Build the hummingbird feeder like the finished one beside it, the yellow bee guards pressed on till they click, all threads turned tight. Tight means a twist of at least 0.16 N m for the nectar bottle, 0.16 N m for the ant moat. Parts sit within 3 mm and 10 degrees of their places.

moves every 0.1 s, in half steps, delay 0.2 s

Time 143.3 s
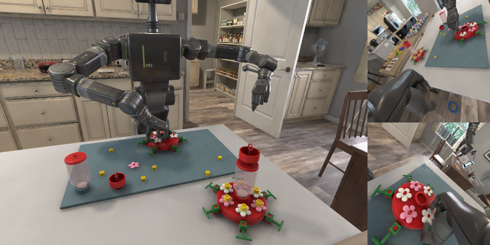C524 R472606435500600500593500537019t517523607i517569607m506544568r490542560l478540554e379540445 L585577474499600500546500589016t515475625i515431625m506457574r490459565l478461560e589522570

R500502500
R498508500
R498512502m500500501r500500501l501500501
R498498500
R498496500
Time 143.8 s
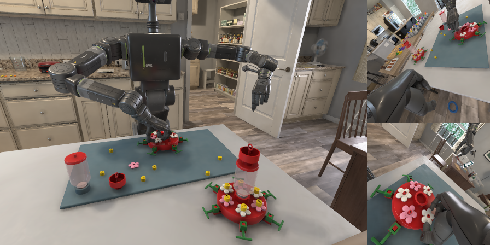C524 R472606435500600500593500537019t517522607i517568607m506544567r490542560l478540554e379541445 L585577474499600500546500589016t515475625i515431625m506457574r490459565l478461560e589522570

hold
hold
hold
hold
hold
R498498502
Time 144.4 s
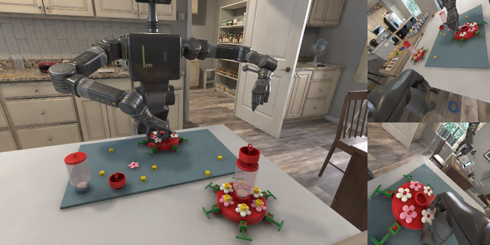C524 R472606435500600500593500537019t517522607i517568607m506544568r490542561l479540555e379540445 L585577474499600500546500589016t515475625i515431625m506457574r490459565l478461560e589522570

R498496502
R500496500
hold
R500500500
R500506500
R500510500
R498514500
